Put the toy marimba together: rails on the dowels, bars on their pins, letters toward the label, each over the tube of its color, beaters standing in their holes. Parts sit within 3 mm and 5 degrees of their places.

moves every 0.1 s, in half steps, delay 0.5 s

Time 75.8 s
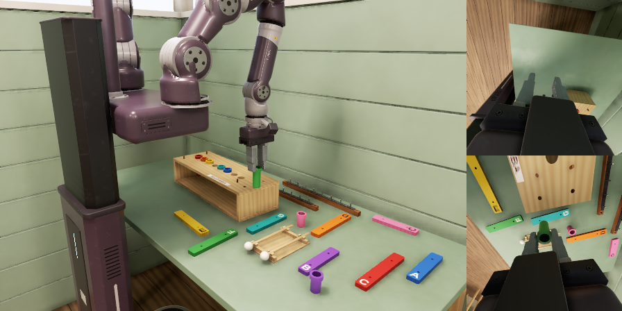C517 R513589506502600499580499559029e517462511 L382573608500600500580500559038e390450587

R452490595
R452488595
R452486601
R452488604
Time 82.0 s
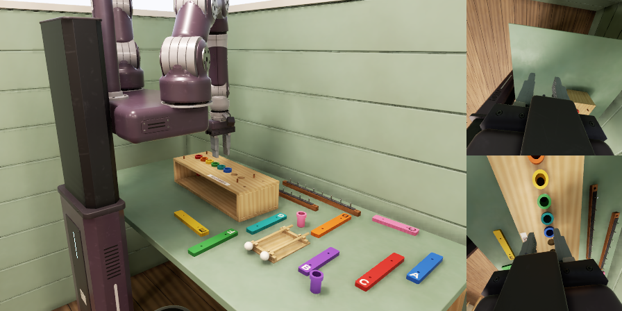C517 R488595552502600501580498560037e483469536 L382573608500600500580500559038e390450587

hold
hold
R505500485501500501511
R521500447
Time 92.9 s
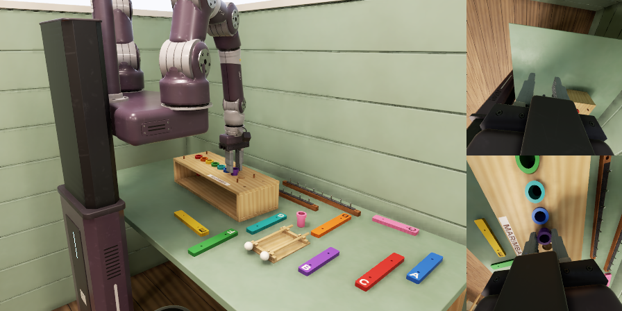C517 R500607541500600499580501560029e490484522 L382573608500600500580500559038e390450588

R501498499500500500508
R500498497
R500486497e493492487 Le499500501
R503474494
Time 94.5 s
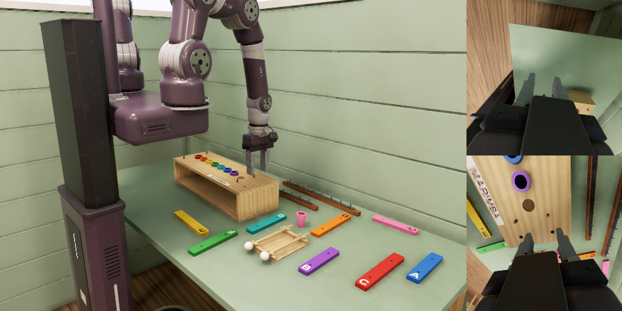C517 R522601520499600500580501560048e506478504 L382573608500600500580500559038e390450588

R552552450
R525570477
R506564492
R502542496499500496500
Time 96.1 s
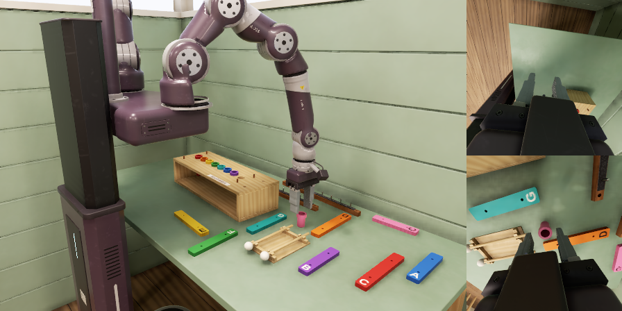C517 R550623496500600500581500559048e527501490 L382573608500600500580500559038e390450588

R499498499500500500460
R501500499500500500460
R501500499501500499490
R499498499501500499490
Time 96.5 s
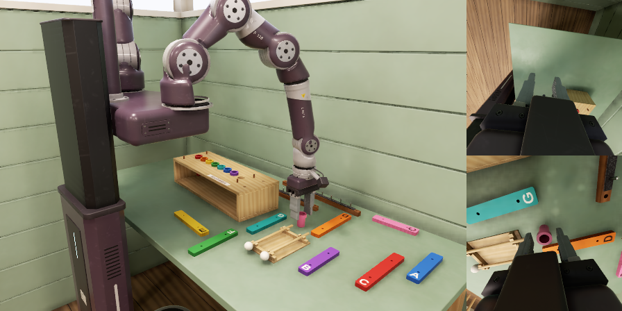C517 R550626496500600500581500559048e527503490 L382573608500600500580500559038e390450588

R499498499500500500490
hold
hold
R499500499
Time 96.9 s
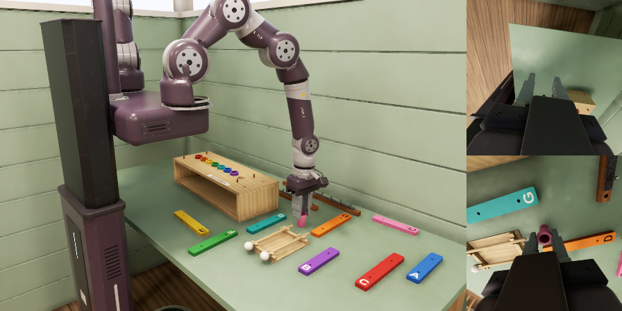C517 R550626496500600500581500559029e527503490 L382573608500600500580500559038e390450588

hold
hold
R499490499
R499476499
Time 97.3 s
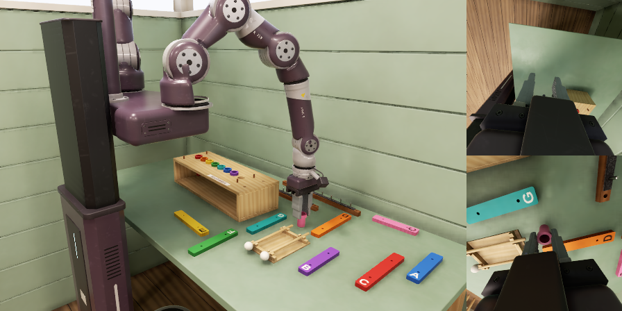C517 R550626496500600500581500559029e527503490 L382573608500600500580500559038e390450588

R496454501
R491434505e475442499
R477418516 Le500500500
R461412532
R444424545
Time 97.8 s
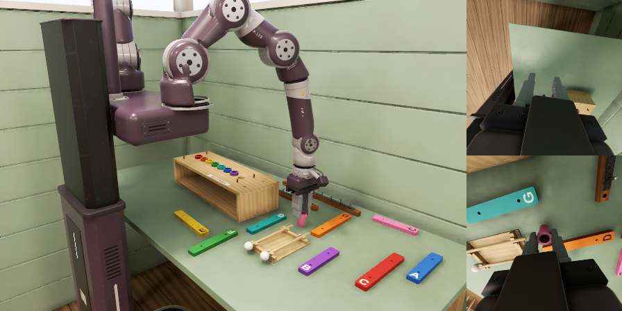C517 R550624495500600500581500559029e527501490 L382573608500600500580500559038e390450588

R431440555
R424458562
R419468566
R416472569503498503500
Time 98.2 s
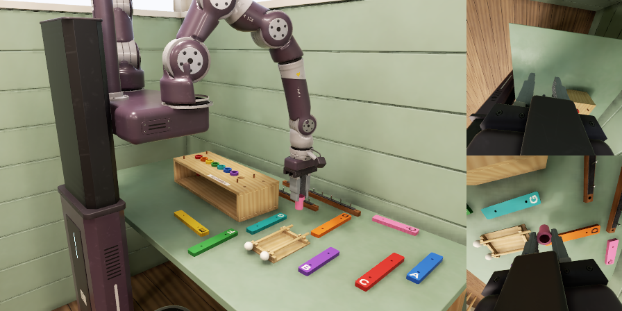C517 R544605501501600500581499559029e519486491 L382573608500600500580500559038e390450588

R415474567
R415476567
R418480567
R428498558
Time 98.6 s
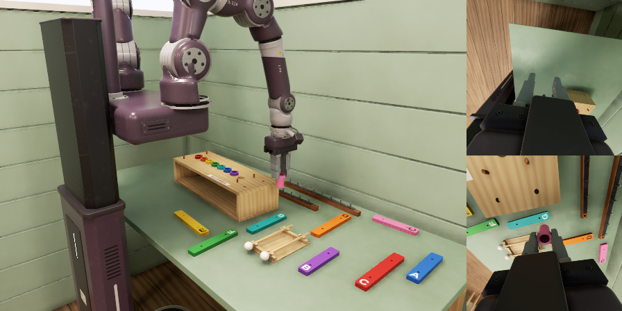C517 R530597512501600499581499559029e507475499 L382573608500600500580500559038e390450588

R444518545
R467530526
R488532508
R499520499
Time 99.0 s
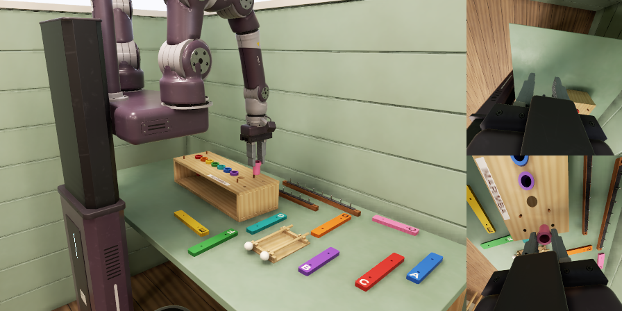C517 R511592529502600500580499560029e495470507 L382573608500600500580500559038e390450588

hold
hold
hold
R500504497
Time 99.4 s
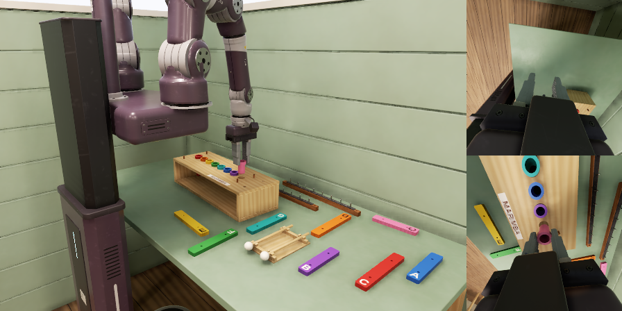C517 R505598533500600500580500560029e492474513 L382573608500600500580500559038e390450588

R500508497
R500510497
R500508497
R500508497
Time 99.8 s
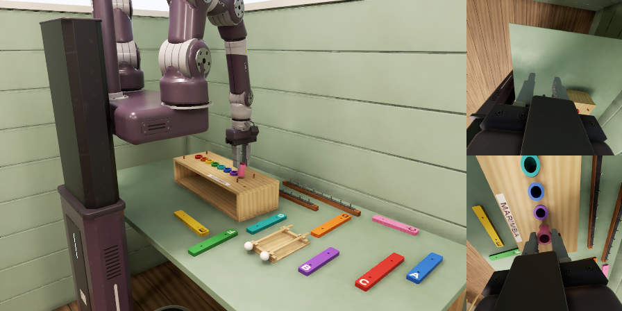C517 R505598533500600500580499560029e492475513 L382573608500600500580500559038e390450588

R501510499
R500520500
R500528497
R500530497
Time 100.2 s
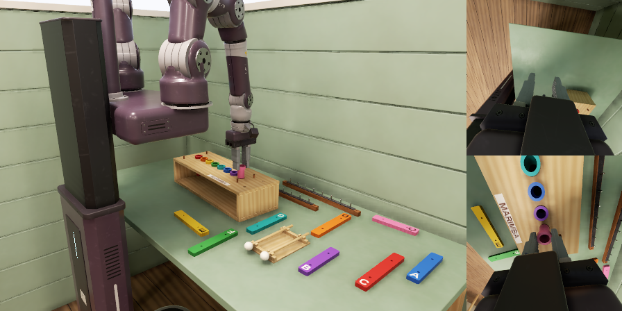C517 R505601533500600500580500560029e493477514 L382573608500600500580500559038e390450588

R500524497e501524501 Le499500501
R500512497
R500502497
hold
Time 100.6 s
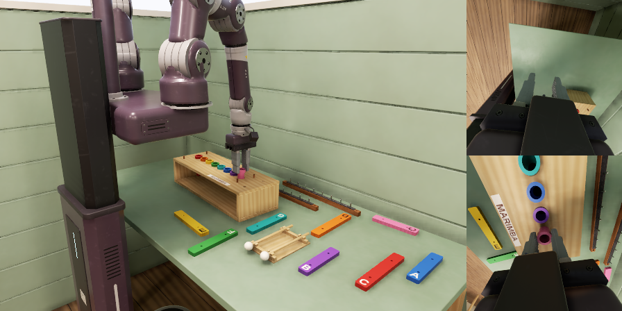C517 R505605533500600500580500560029e494481516 L382573608500600500580500559038e390450588

hold
R500500497500500500510
R500500497500500500508
hold
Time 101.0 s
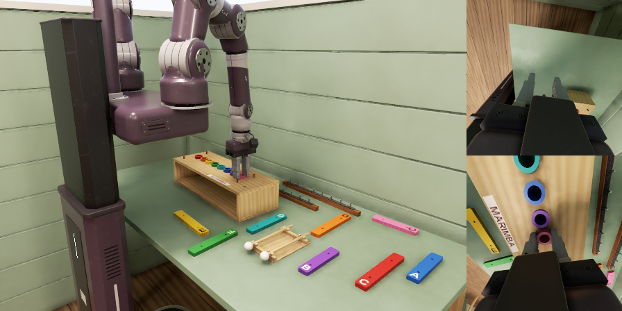C517 R505608533500600500580499560029e494484516 L382573608500600500580500559038e390450588

hold
R501492499
R501480499
R504464502
R513452507
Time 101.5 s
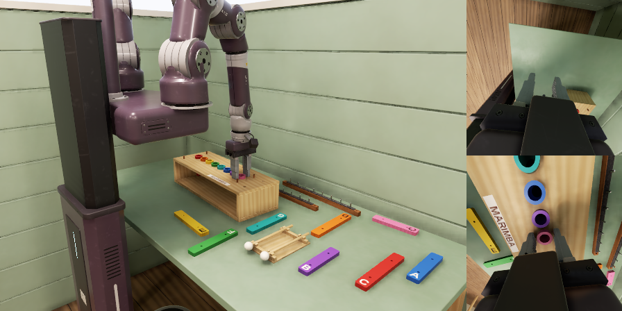C517 R505608533500600500580499560037e494484516 L382573608500600500580500559038e390450588

R532456519500498500500
R559472535
R578492547499496501496
R585510552
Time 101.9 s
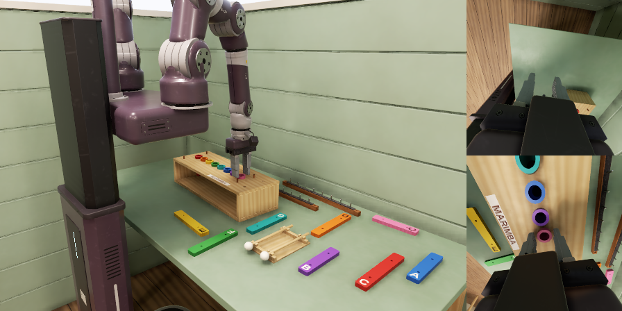C517 R505604533501600500580499560037e493480515 L382573608500600500580500559038e390450588

R584522550500498500500
R581528550501496499500
R575536547
R570548541501498499500
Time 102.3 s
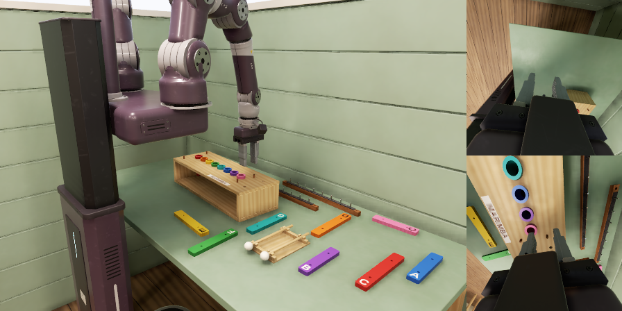C517 R518598542500600500579500561033e498478515 L382573608500600500580500559038e390450588

R550558529501498499500
R524568513
R507562502
R500544497
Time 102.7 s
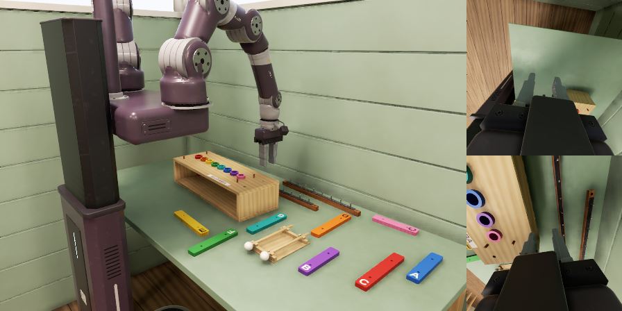C517 R533604552499600499578501563033e508490521 L382573608500600500580500559038e390450588

R497526497
hold
hold
hold
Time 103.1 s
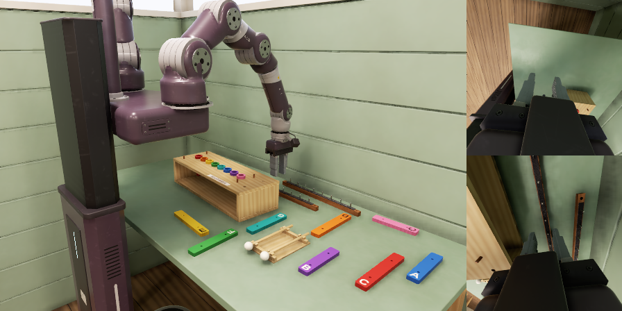C517 R540619556499600499577501563033e513505525 L382573608500600500580500559038e390450588

R506512497
R510528496
R510540496
R507546496
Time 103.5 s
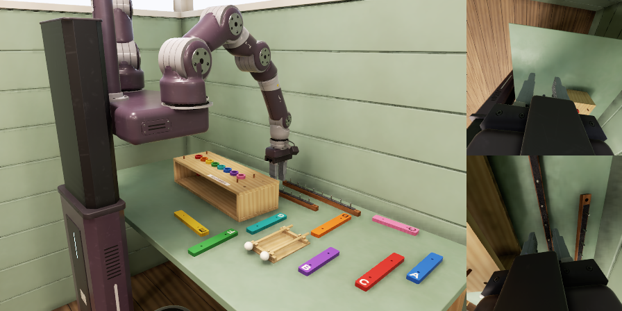C517 R540621556500600500577500563033e513508525 L382573608500600500580500559038e390450588

R504540499
R500530497
R499516499
hold
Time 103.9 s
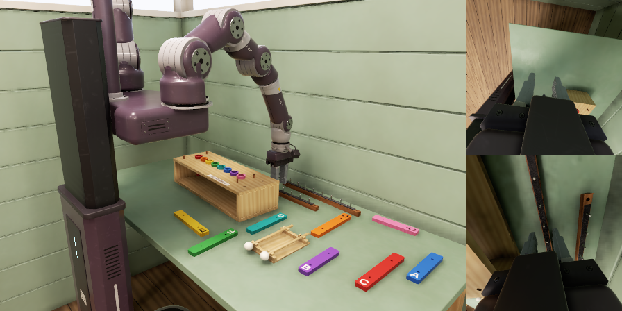C517 R542628555499600500577501563033e514513525 L382573608500600500580500559038e390450588

hold
R500498497501500499467
hold
hold
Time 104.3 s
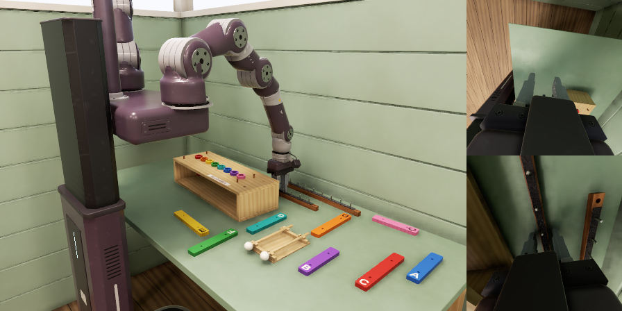C517 R542634555499600500577501563033e514520525 L382573608500600500580500559038e390450588

hold
hold
hold
R500486497
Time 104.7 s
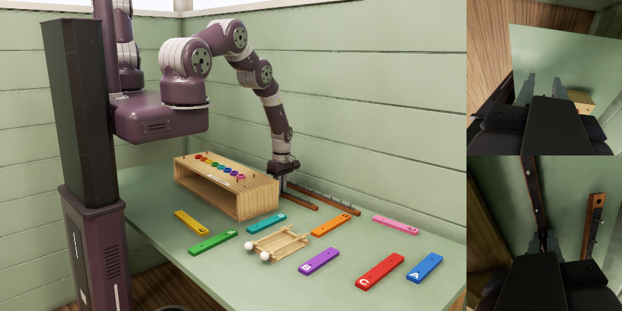C517 R542634555500600500577500563015e514520525 L382573608500600500580500559038e390450588

R500470497
R500450497
R497430497
R484414498499500501500
R468406498e473416492 Le501500501
R442418497
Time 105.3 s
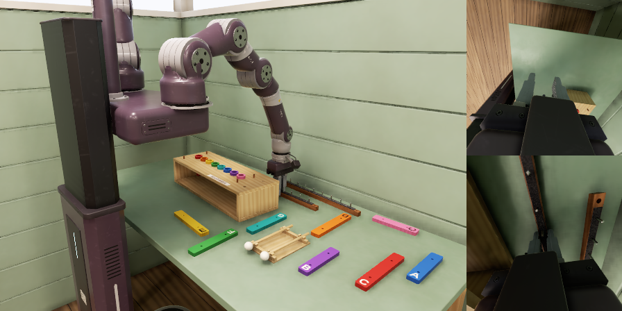C517 R542631555500600501577499563015e514517525 L382573608500600500580500559038e390450588

R417440497
R400456496
R395466495
R393472495
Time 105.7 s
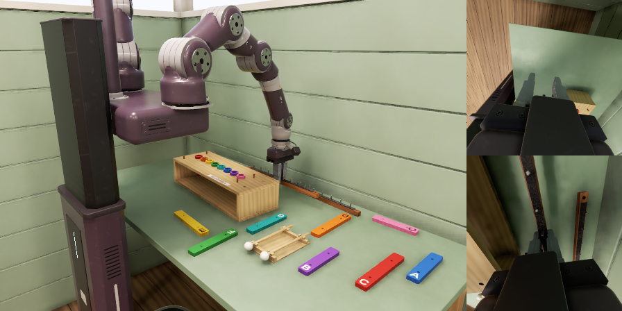C517 R539614556501600501577499563015e511500524 L382573608500600500580500559038e390450588

R393476495
R393476495500498503500
R391476496
R391476496
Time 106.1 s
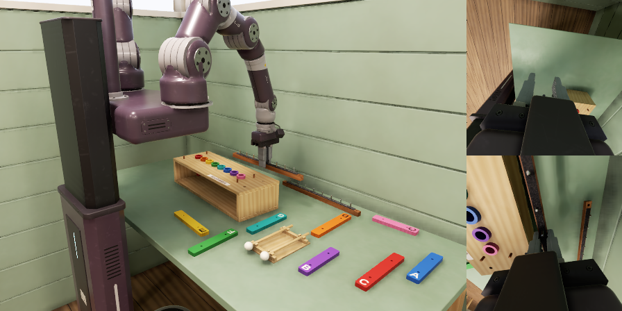C517 R519603555501600500577499563015e499487523 L382573608500600500580500559038e390450588

R393480495498500504500
R408498496
R428518497
R458530496
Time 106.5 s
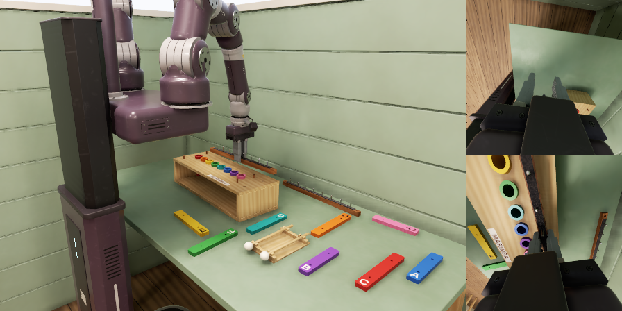C517 R500599555501600501577499564015e485479523 L382573608500600500580500559038e390450588

R484530498
R499520499
hold
hold
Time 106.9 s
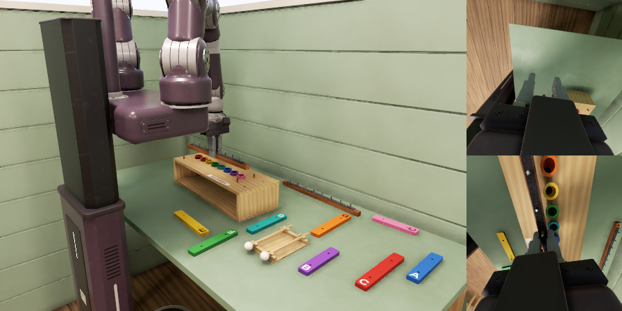C517 R479597555501600500577500564015e473478524 L382573608500600500580500559038e390450588

hold
hold
R503504500
R507508502
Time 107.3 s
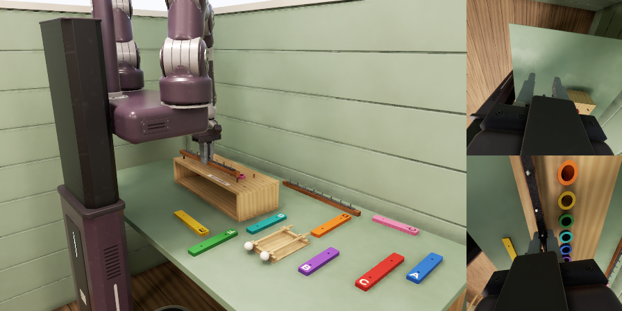C517 R475602554499600500577501564015e472481526 L382573608500600500580500559038e390449588

hold
hold
hold
hold
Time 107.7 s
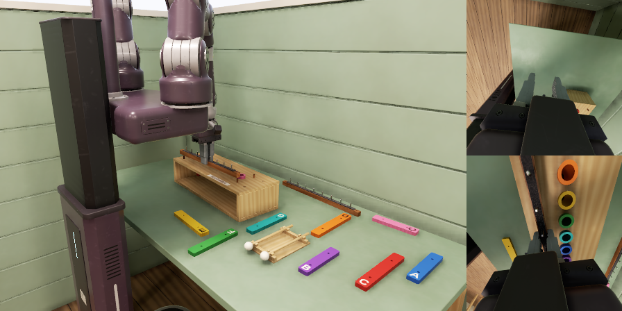C517 R475602554500600500577500564015e473482526 L382573608500600500580500559038e390450588

hold
R501500499
R501502499
R501506499
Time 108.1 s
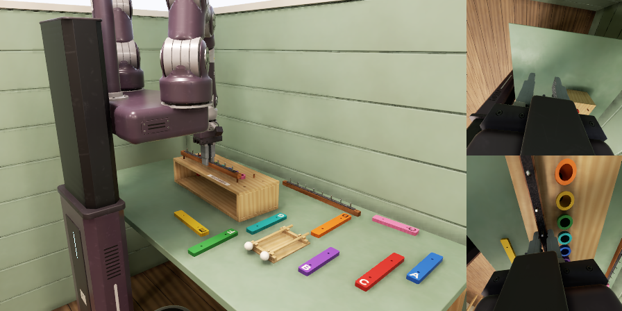C517 R476604555500600500577500564015e473482526 L382573608500600500580500559038e390450588

R499508499
R499508499
R500510497
R501512499
R501510499
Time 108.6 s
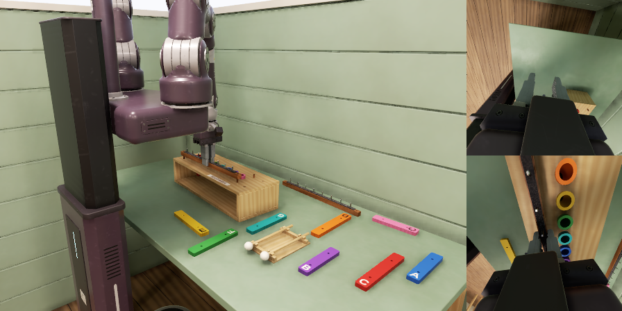C517 R476604555500600500577501564015e473483527 L382573608500600500580500559038e390450588

R500506497
hold
hold
R500500497500498500510
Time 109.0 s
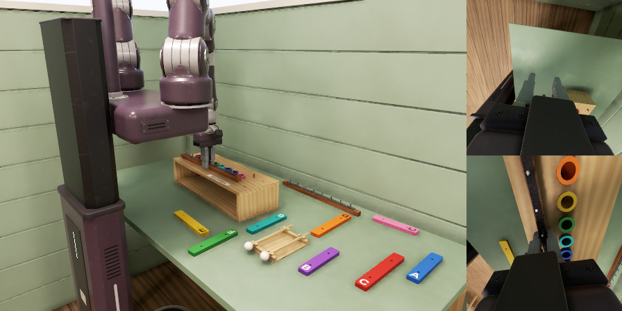C517 R476607555500600500577501564015e473485528 L382573608500600500580500559038e390450588

R500500497500500500508
R501500499500500500500
hold
R500492497
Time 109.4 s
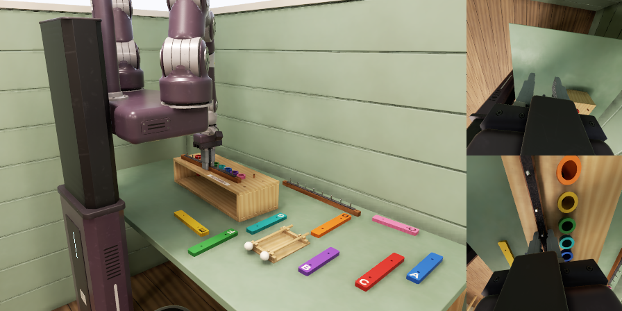C517 R476608555500600500577500564015e473486528 L382573608500600500580500559038e390450588

R500480497
R500462497
R501442499
R527444496e516458474
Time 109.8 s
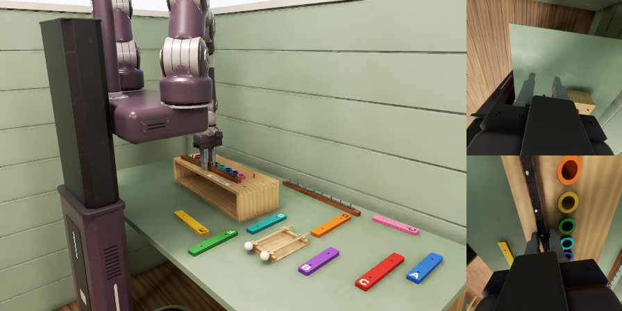C517 R476608555500600500577500564023e473486528 L382573608500600500580500559038e390450588

R572468492e543480478
R605492488500502500500e562500490
R616504491e569510495
R618510490499502499510e567518495 Le500502500
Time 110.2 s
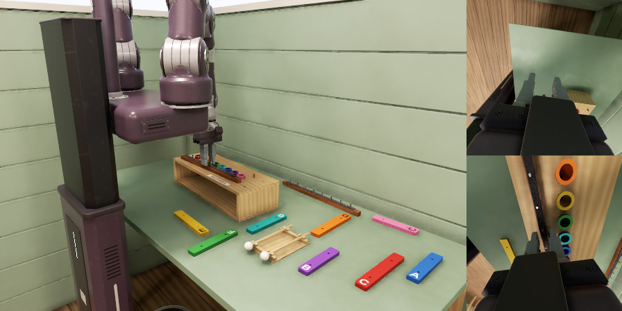C517 R477598555500600500577500564023e473480525 L382573608500600500580500559038e390450588

R616510489
R613510489500502497500
R616510489
R616510489500502497500
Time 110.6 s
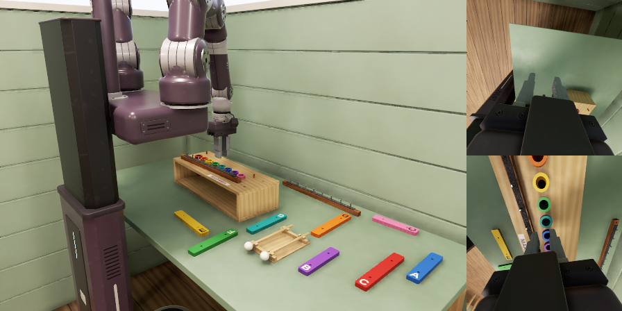C517 R495597553499600500577501564023e485478522 L382573608500600500580500559038e390450588

R616512489
R613512489500502497500
R613510489
R616510489500502497500
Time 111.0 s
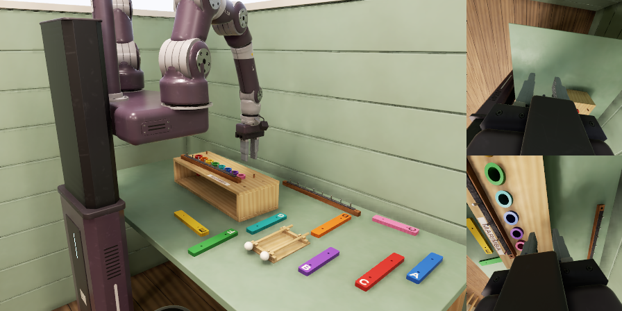C517 R522599551498600500578501563033e499483520 L382573608500600500580500559038e390450588

R616512489
R613518489500502497500
R611528489
R589546489503502497500
